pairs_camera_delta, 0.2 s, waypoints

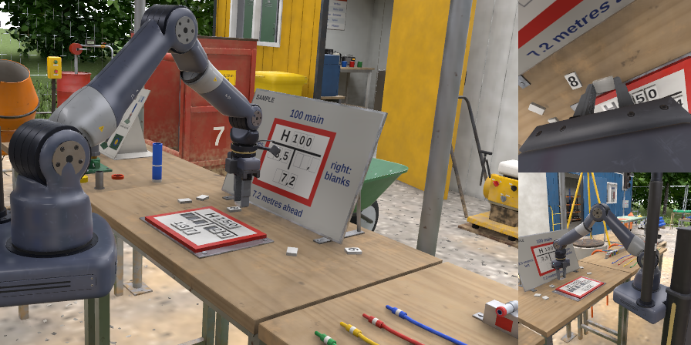R -47 72 1489, -6 97 25, 44 24 -86, 35. Base. Camera 486, 6 -97 -24

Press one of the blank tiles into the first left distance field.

position x=-34 y=-9 z=-11 rotation rx=-1.3 ry=+18.9 rz=+4.7 grip=-35 | base forward=+0 left=+0 turn_left=+0.0
